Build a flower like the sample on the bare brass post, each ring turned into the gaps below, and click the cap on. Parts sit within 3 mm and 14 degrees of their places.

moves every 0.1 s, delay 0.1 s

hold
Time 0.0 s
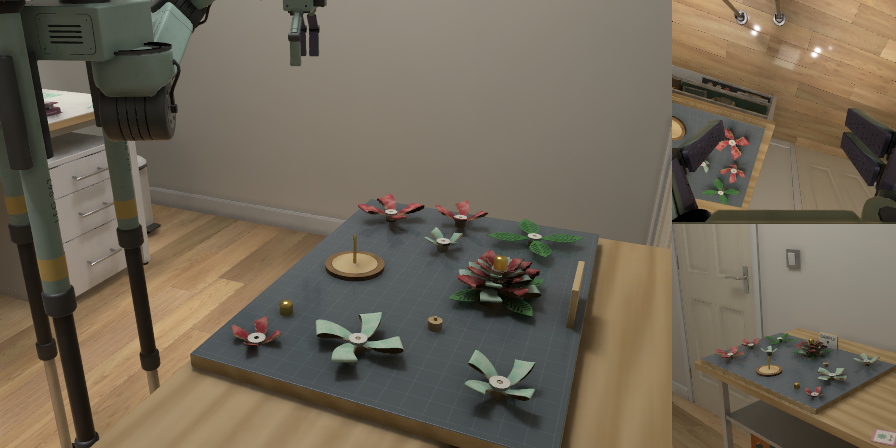C523 R479545557500600500513500599120e412523603

Re504505502
Re510511504
hold
Re505505502
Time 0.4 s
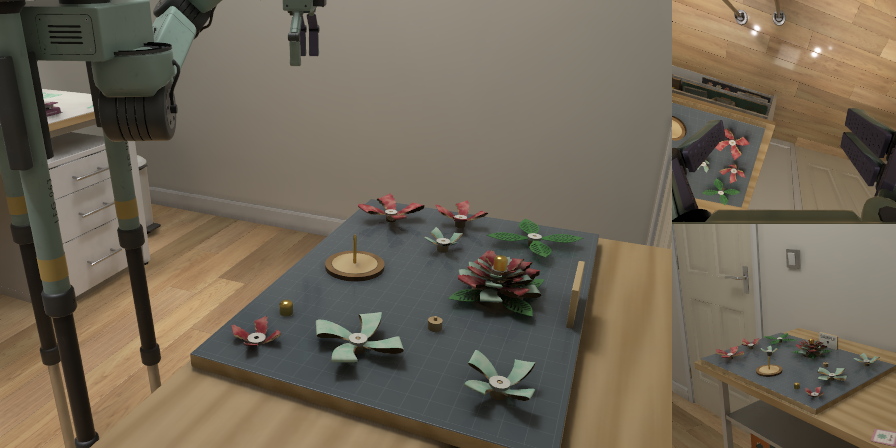C523 R479545557500600500513500599120e414526604

hold
hold
hold
B502500497
B509499485
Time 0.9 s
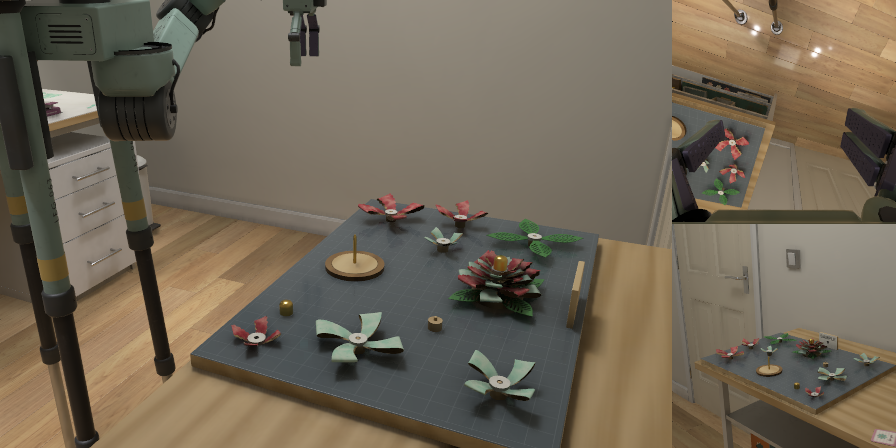C523 R479545557500600500513500599120e415527604

B519498468
B528497453
B534497443
B536496439
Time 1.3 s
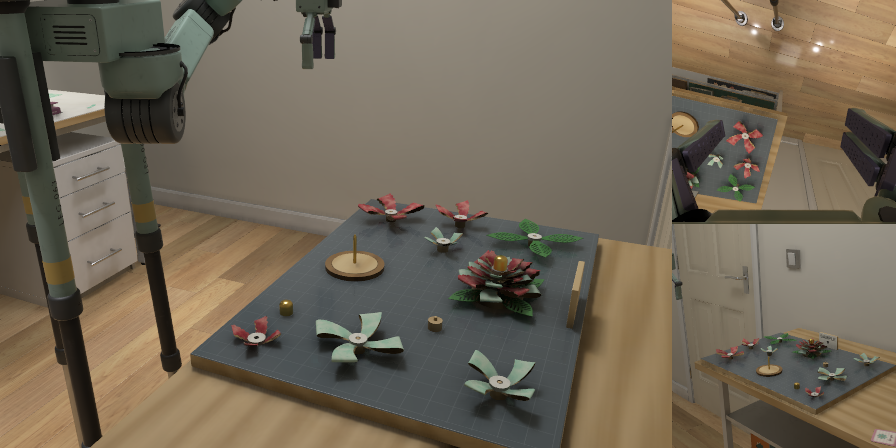C523 R488545545500600500522500598120e428527597

B535496441
B530496450
B522498462
B511499480
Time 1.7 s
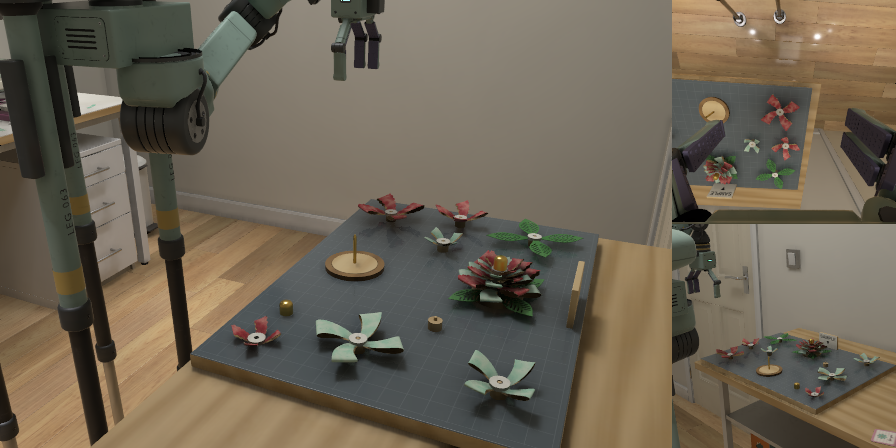C523 R504545516500600500539500592120e454527578

hold
hold
hold
hold
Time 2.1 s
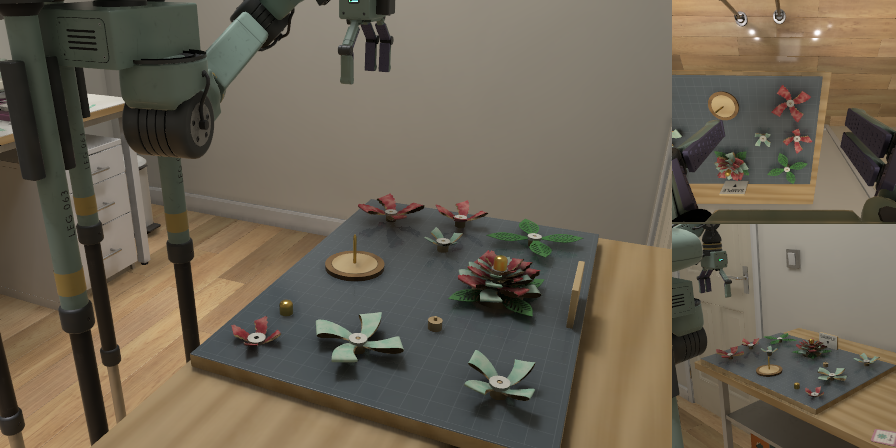C523 R506545511500600500542500591120e459527574

hold
hold
R510501497500499500460e499490496
R522502493500498500460e504482490
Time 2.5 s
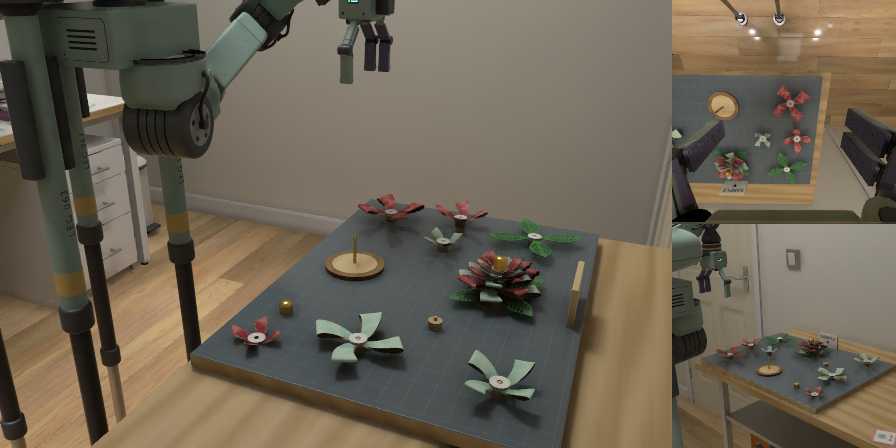C523 R507545510500600500542500591120e459527574

R535506488500497500460e520490487
R543511485500496500460e533500485
R547517484500495499460e535503483
R546521485500495499460e530501483
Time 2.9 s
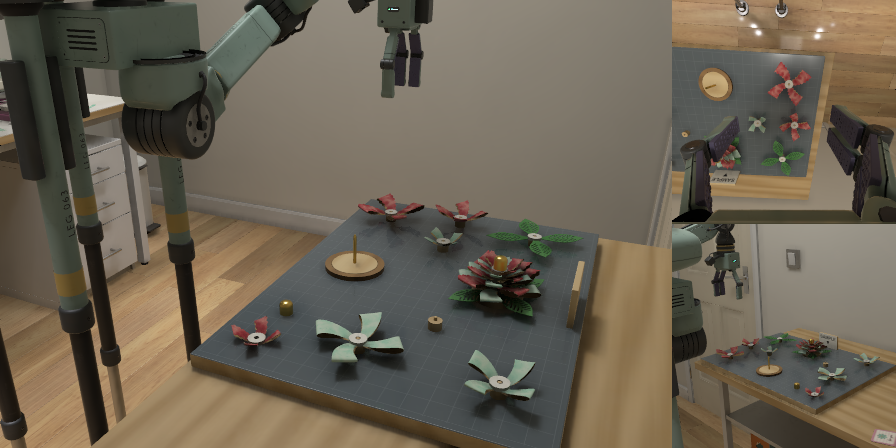C523 R523549505499600500537500593092e467523568

R544526485500494499461e525498483
R542529486500494499500e525502483
R542531486500494499500e527509484
R540532486500494499500e527512484
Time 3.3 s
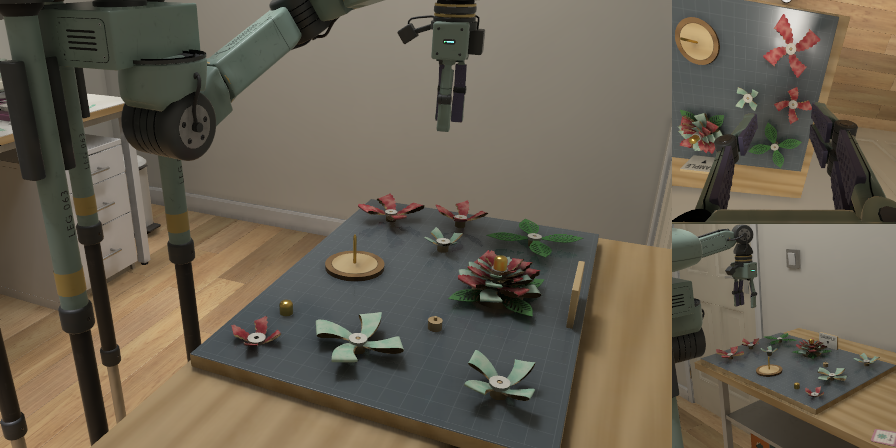C523 R542561499499600500529500596055e479523561

R540535486500493499500e527514483
R538536487500493498500e525516483
R538537487500494498500e525518482
R538535487500494499500e525518479
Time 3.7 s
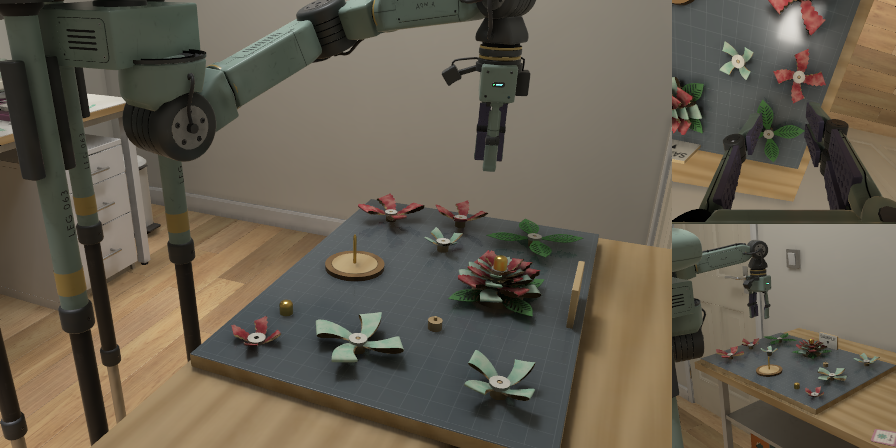C523 R559576493499600500519500598048e492529553

R542526485500494499500e527515472
R545517484500494499500e527512466
R543518485500495499500e525512465
R537523488500496499500e521514469
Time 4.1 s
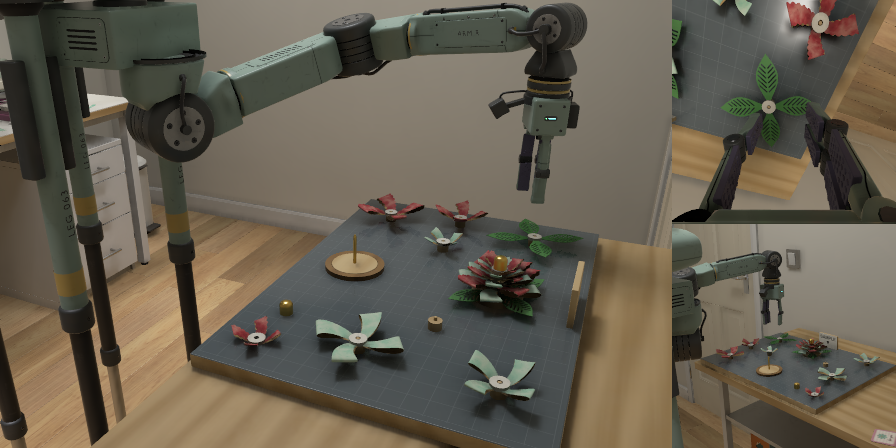C523 R578586487499600500510500599048e503536540

R521522493
R507518497
R501510499
hold
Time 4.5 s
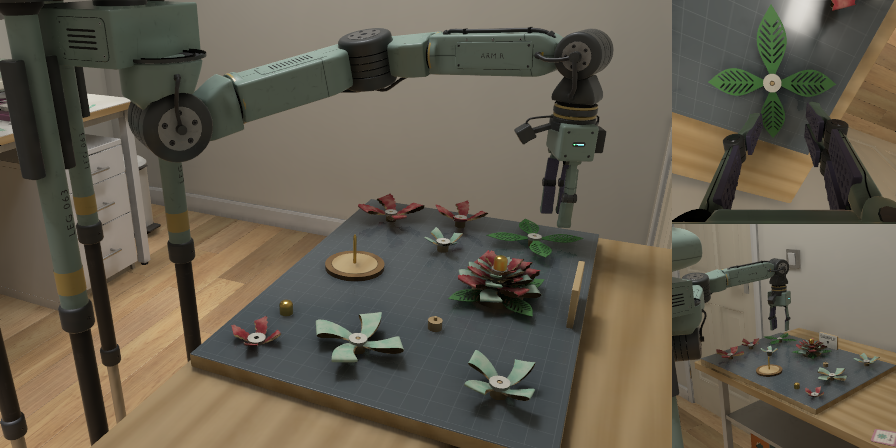C523 R586595485499600500508500600048e510541532

hold
hold
R502502496
R504505492
R505509490500501500500
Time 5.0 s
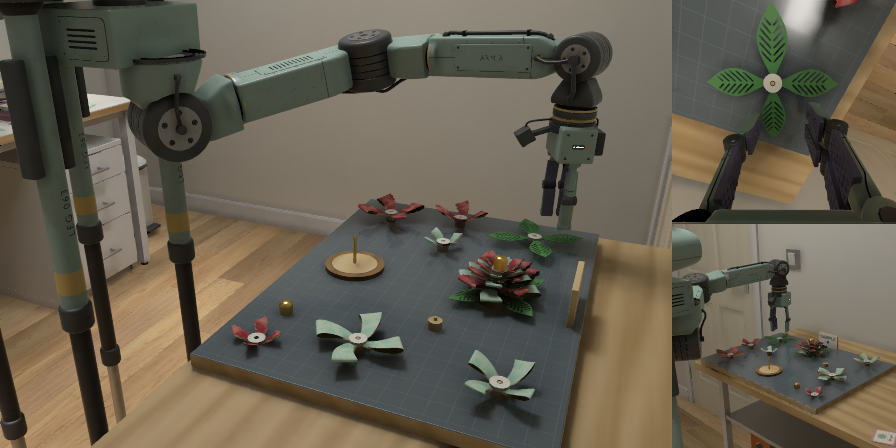C523 R586595484500600500508500600048e510542532

R504511492
R502510496
R500509498
R500507500
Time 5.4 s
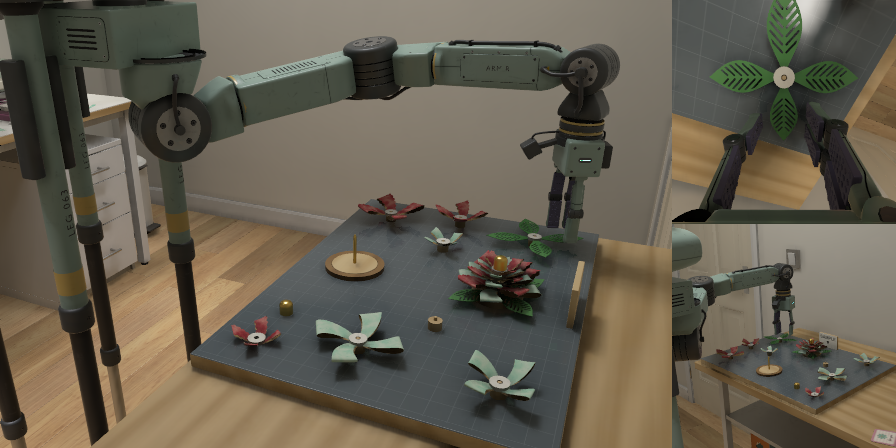C523 R588600481500600500509500600048e512545529

R500504501
R500502500
hold
hold
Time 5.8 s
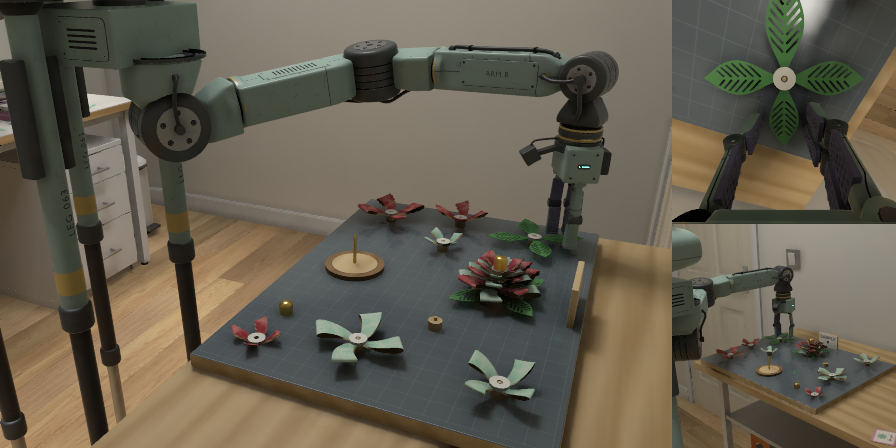C523 R588602481500600500509500600048e512546529

R500500500500500500482
hold
hold
hold
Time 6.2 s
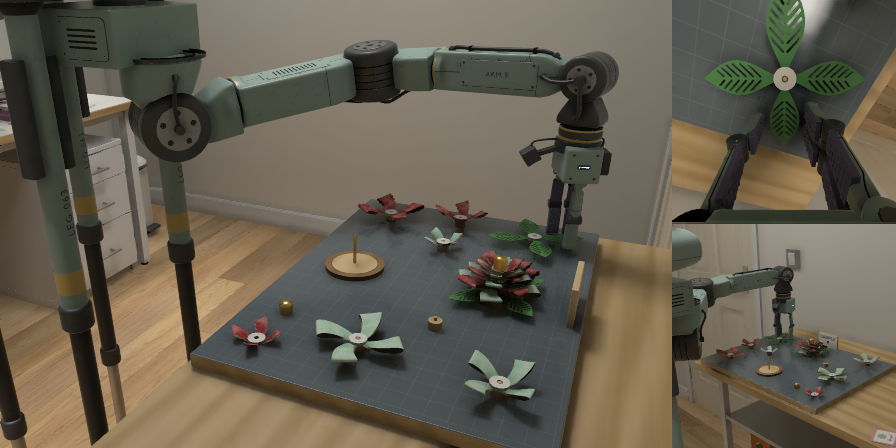C523 R588602481500600500509500600040e512546529

hold
R500500500500500500497
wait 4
R500492500
R498484500
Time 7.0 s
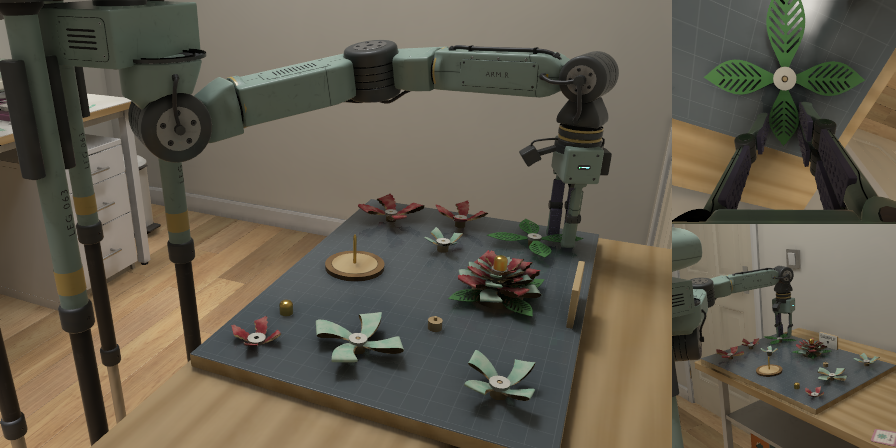C523 R587602481500600500509500600032e512546529

R491473498500499500500e495483503
R481468496500497500500e491478509
R466473493500494500500e486481519
R455485491500492500500e484487525
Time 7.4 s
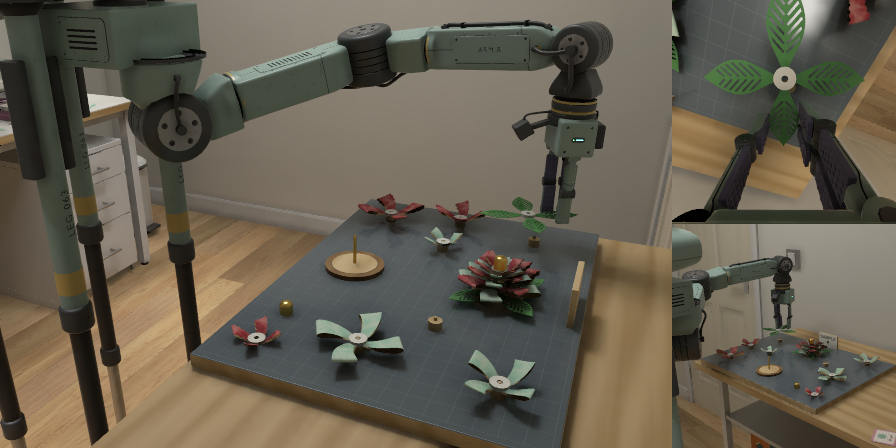C523 R581590479501600500505500600032e509539531

R450494490500491501500e483489525
R448498489500490501500e483490523
R446500489499490501500e483490521
R447500489499490501500
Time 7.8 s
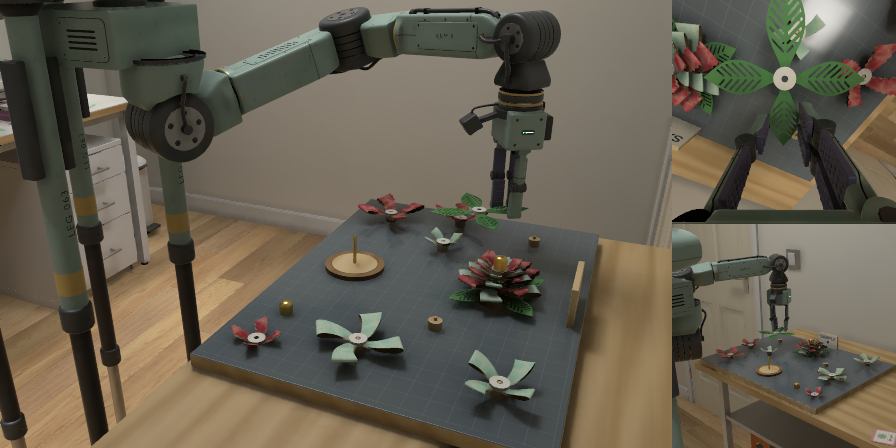C523 R559587474501600501491500600032e502534542

R447500489500489501500
R446501488500489501500
R446501488500490502500e491499511
R447500488499491502500e494505510
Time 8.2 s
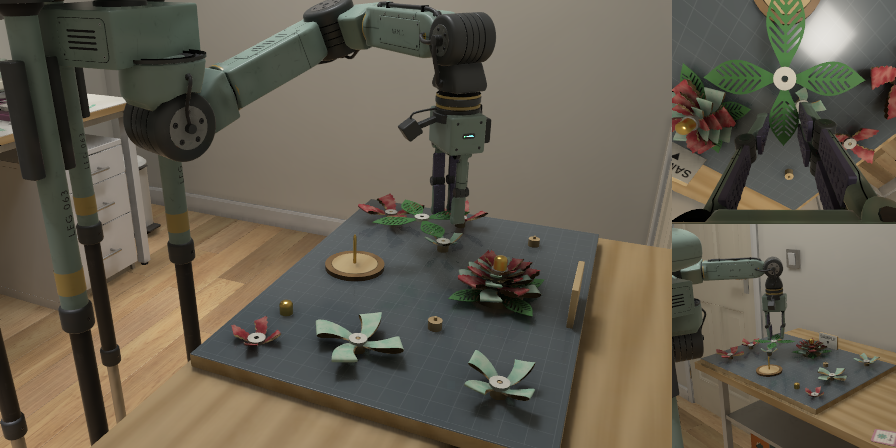C523 R536587470501600501476500597032e495530549

R450501489499492501500e495502506
R454502490500493501500
R468504493500496501500
R482507496499498501500
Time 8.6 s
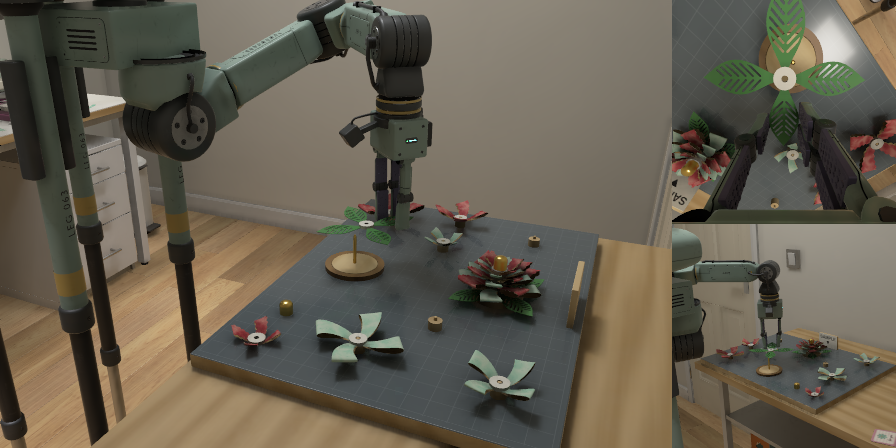C523 R515588465501600501465500594032e492529552

hold
R498502499
R499500499500500501500
R500500500
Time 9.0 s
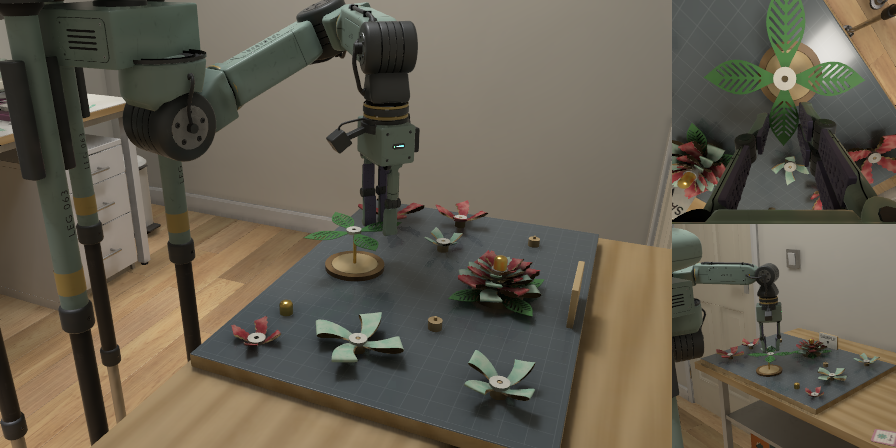C523 R512589465500600500464500593032e492530553

hold
R501501503
R501501505
R501501505
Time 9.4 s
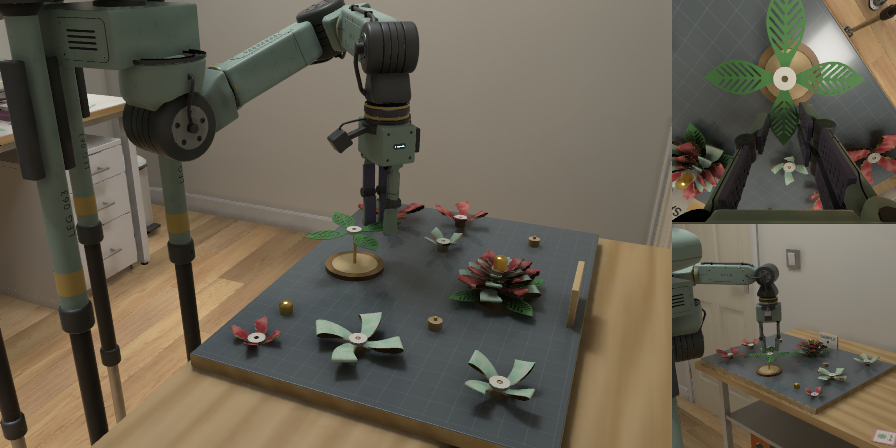C523 R513589465500600500464500593032e492530553

R500502504
R500504502
R500505500
R500505499
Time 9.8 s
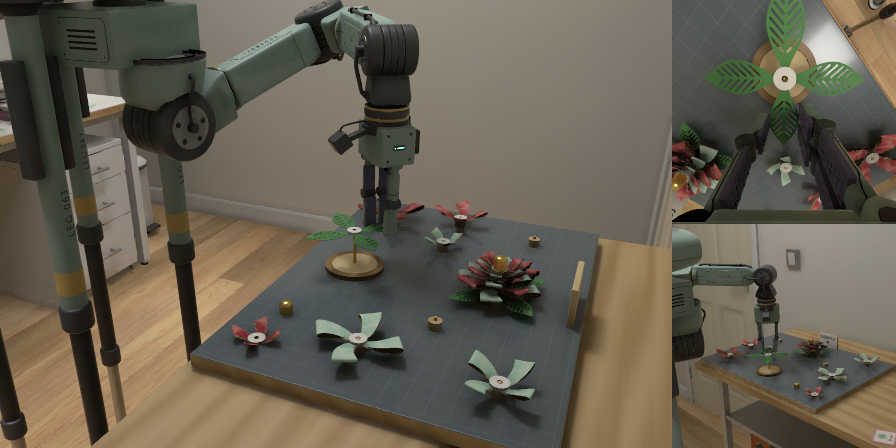C523 R513591467500600500464500593032e491531554

R500506500
R500510500
R500515500
R500517500
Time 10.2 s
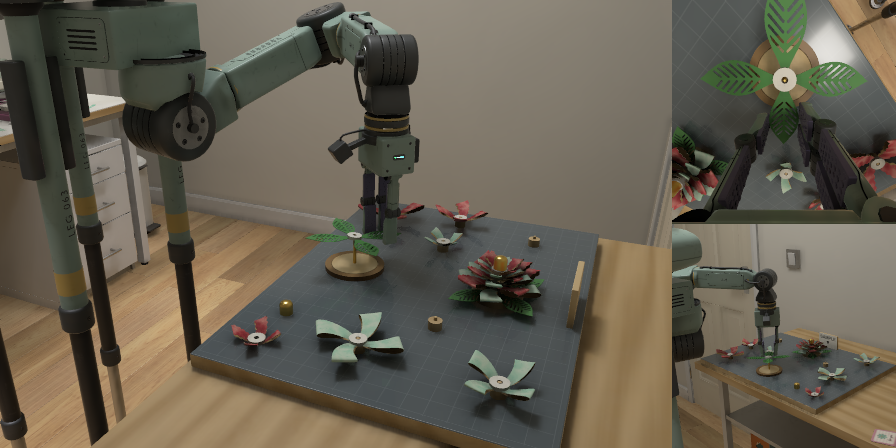C523 R513595467500600500464500593032e491533555

R500518500e502504499
R500515500
R500510500500500500512
R500505500
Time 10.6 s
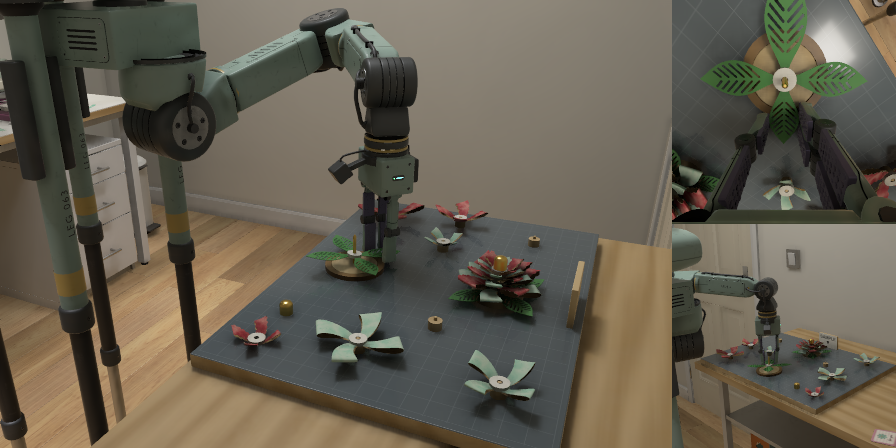C523 R513602467500600500464500593032e492535554

hold
hold
hold
hold
R500489500
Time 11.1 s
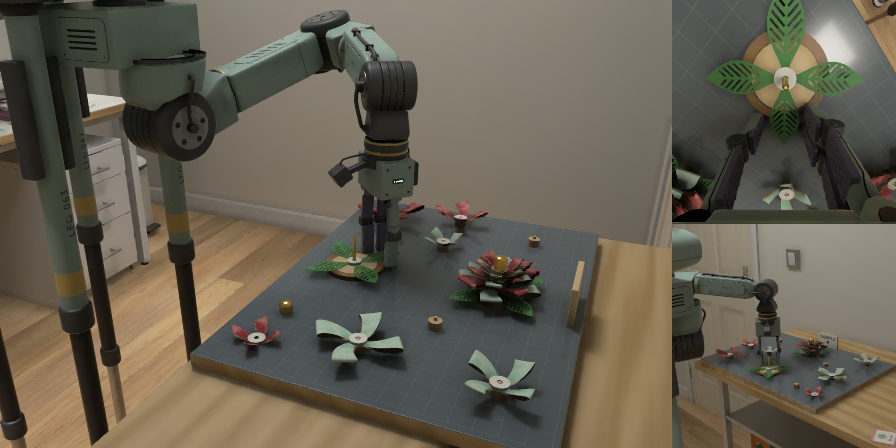C523 R513602467499600500464500593044e493536554

R500476498500500499540
R497468488500501499540
R494466474500503500540
R492476460500505501540e524491464
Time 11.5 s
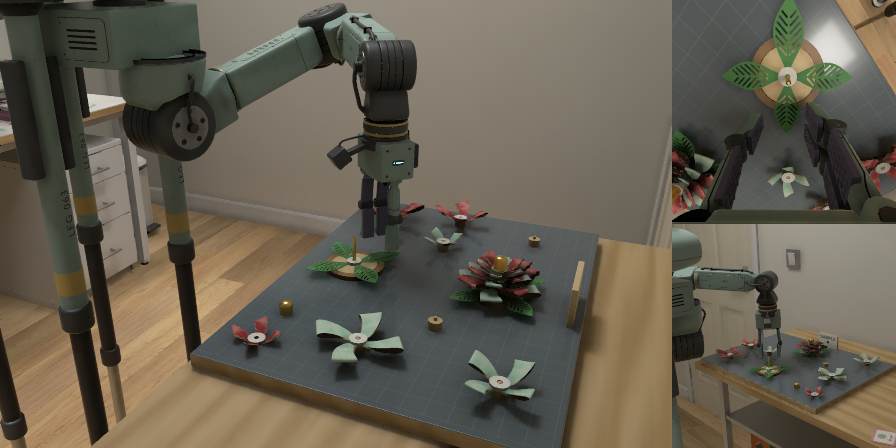C523 R512593465500600500464500593050e493532553

R490489451500506500540e533504454
R488496446500507500540e532503449
R488499445500507500533e526497446
R488500446500507500500e520495447
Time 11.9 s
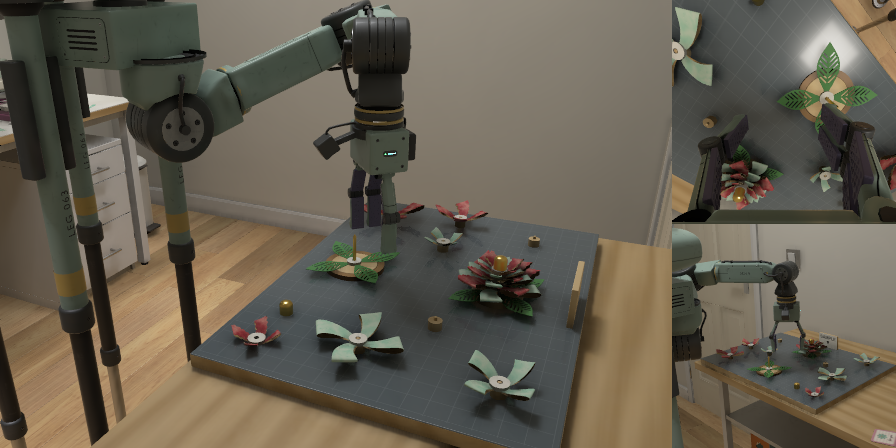C523 R508586444500600500473500596083e505530534

R488501447499507500500e515495447
R488503447499507500500
R489507449499507500500
R490518456499506500500
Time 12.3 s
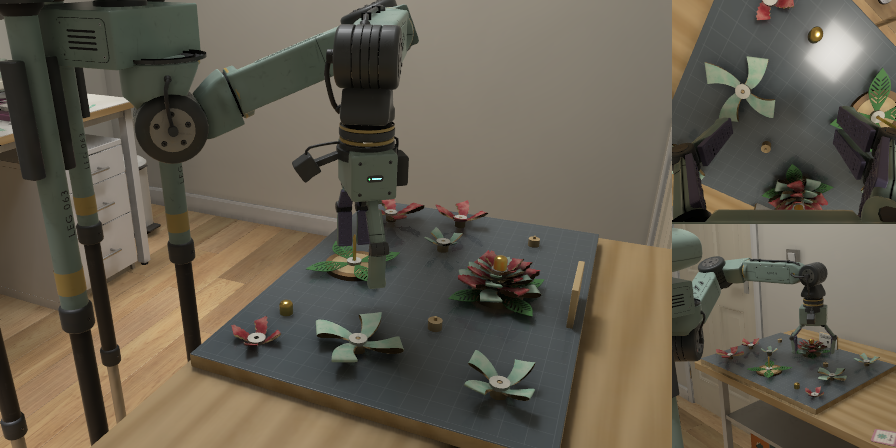C523 R503587421500600501483499599108e512528510

R493528466499505500500
R496527482e504511482
R499521494499502500500e502506494
R501510500499501499500e501503501
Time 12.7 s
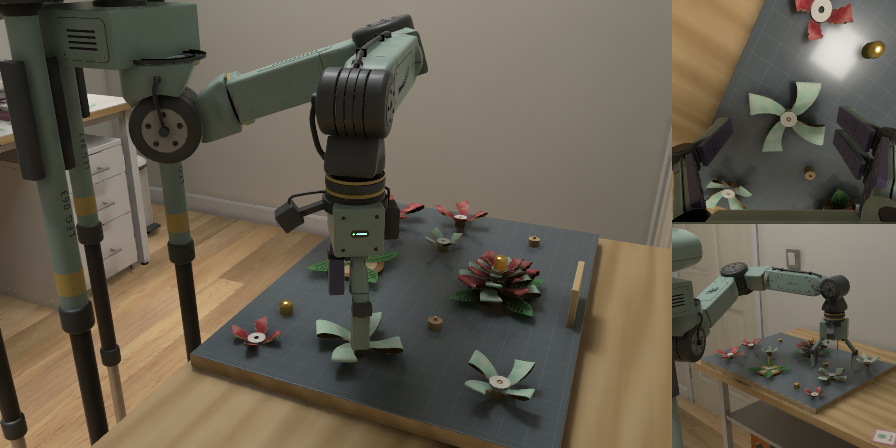C523 R499597406499600501490499600108e515533494

hold
hold
R500500500
R500501501
R500503504
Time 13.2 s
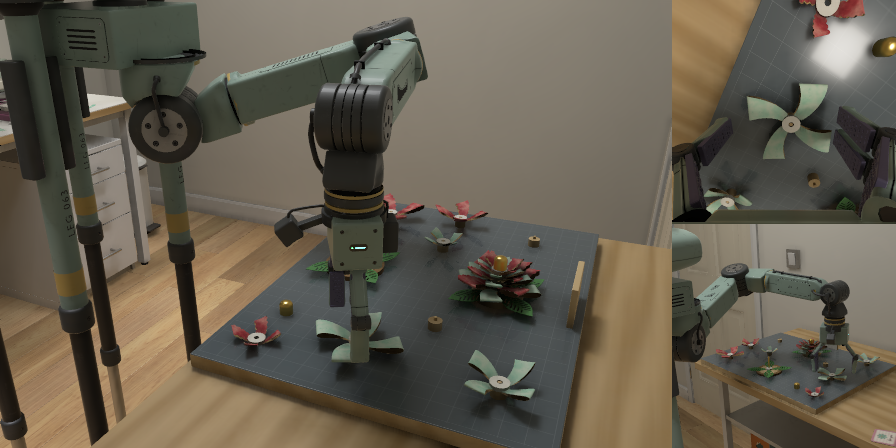C523 R499599405500600500491500600108e515534494

R501504507
R501506506
R500507502
R499505500
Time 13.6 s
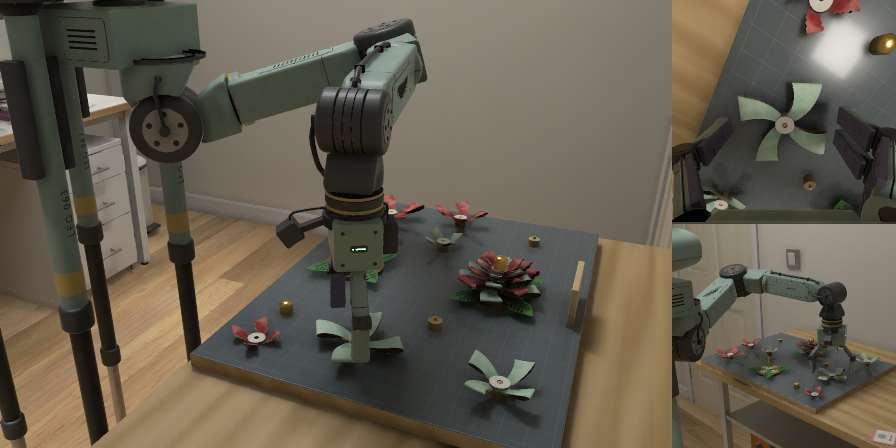C523 R500601408500600500491500600108e516535497

R500503500
R500502500
hold
hold
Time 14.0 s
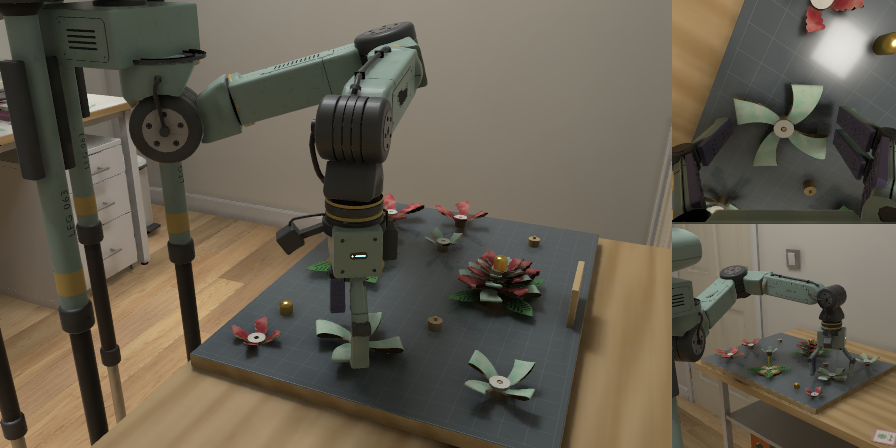C523 R500603408500600500491500600108e516536496

R500500500500501500487
hold
hold
hold
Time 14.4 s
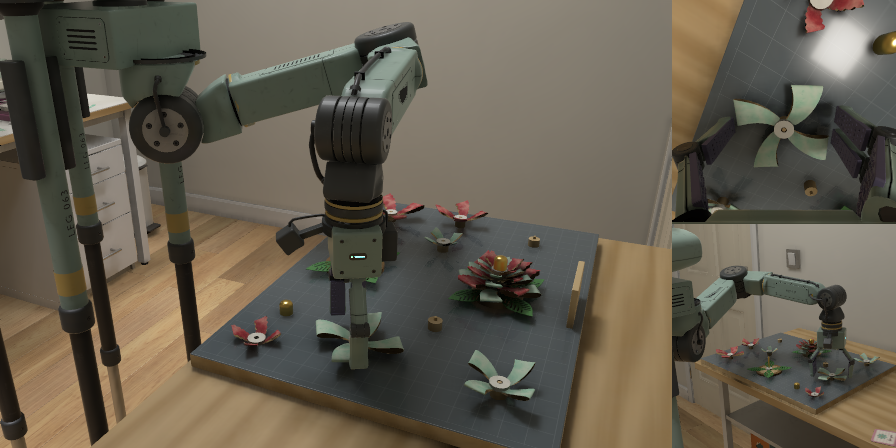C523 R499603408500600500492500600100e516536496

hold
hold
R500492500500500500497
R500483502
R500473510
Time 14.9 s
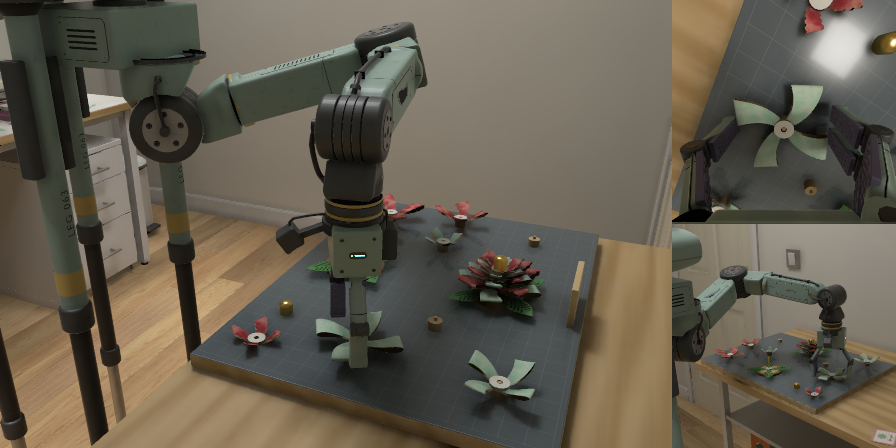C523 R499601408500600500492500600097e516535496

R501468521e493483522
R501474536500501500500e492486537
R500485548501502500500e491494548
R501494554501502501500e489502554
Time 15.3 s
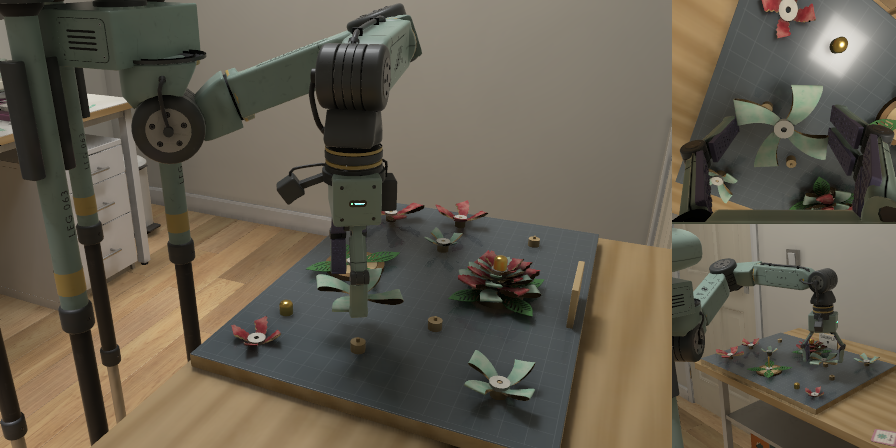C523 R500589417501600500493500600096e513530507

R501499556501502501500e486506557
R501500556500503500500e481507557
R500501556
R500501552501502501500
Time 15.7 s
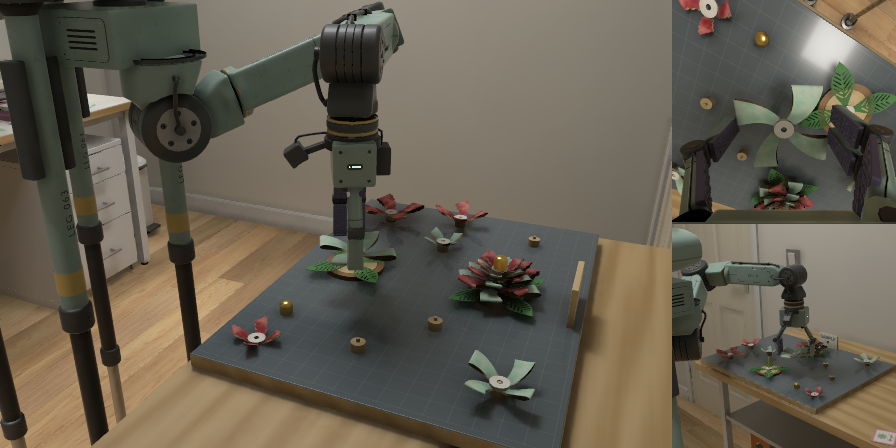C523 R500588441501600499496501600096e507531531

R501502548
R500506534
R500508518
R500506507
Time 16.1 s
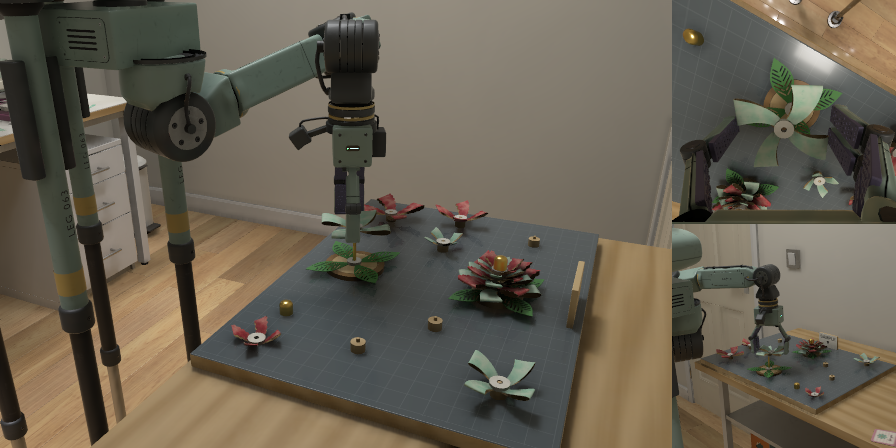C523 R500589461500600499498501600096e497537551

R500502502
hold
hold
R500501499
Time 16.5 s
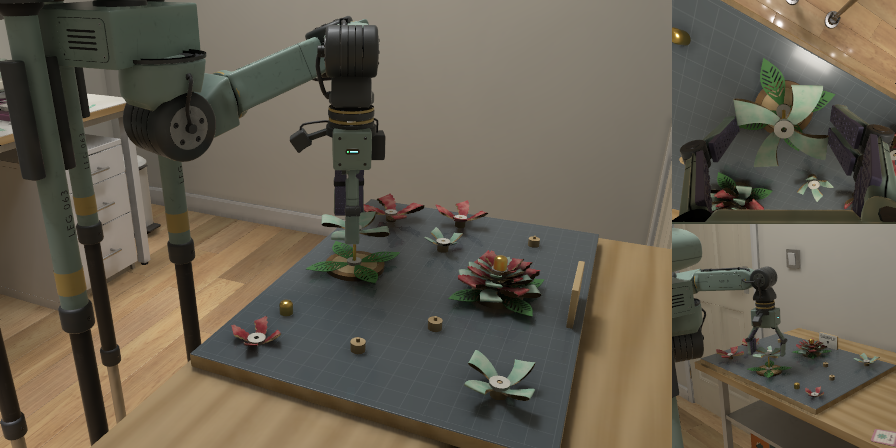C523 R500590463500600500498500600096e496538552

R500503500
R500504500
R500505500
R500505500
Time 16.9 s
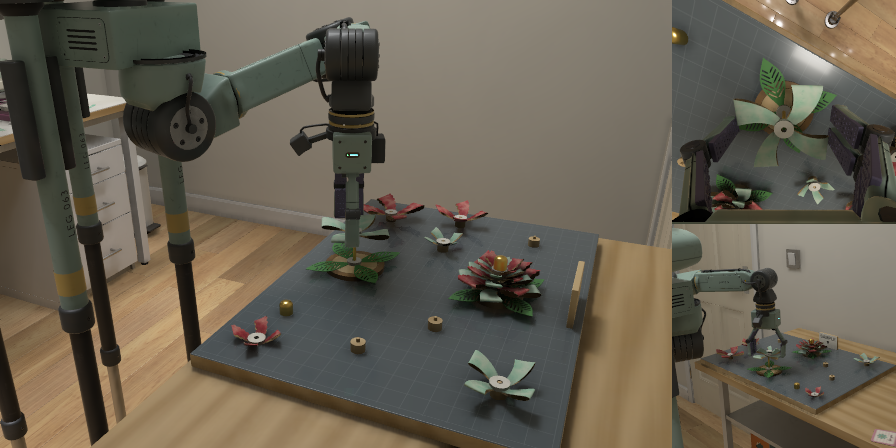C523 R500592463500600500498500600096e496539552

R500506500
R500509500
R500513500
R500516500e500503501
